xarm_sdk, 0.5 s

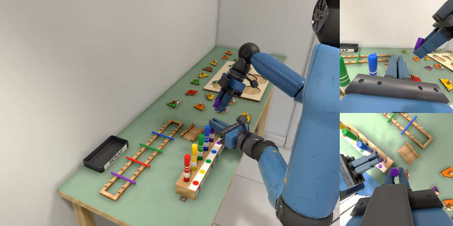R 528 -41 150, 12 45 -88, 96 -27 0, 17. L 486 28 127, 100 -1 -4, -1 -100 0, 7. Base. Camera -61 659 707, 66 -52 -54, -62 -78 -1
right.set_servo_cartesian([527.9, -40.8, 149.7, -179.8, -27.8, 74.1])
right.set_gripper_position(156)
left.set_servo_cartesian([486.2, 28.4, 126.6, 179.0, -87.8, 0.5])
left.set_gripper_position(66)
base.move(0.0, 0.0, 0.0)

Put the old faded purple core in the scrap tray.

right.set_servo_cartesian([527.8, -40.8, 149.8, -179.8, -27.8, 74.1])
right.set_gripper_position(0)
left.set_servo_cartesian([488.2, 31.0, 221.5, 172.2, -88.1, 7.8])
left.set_gripper_position(39)
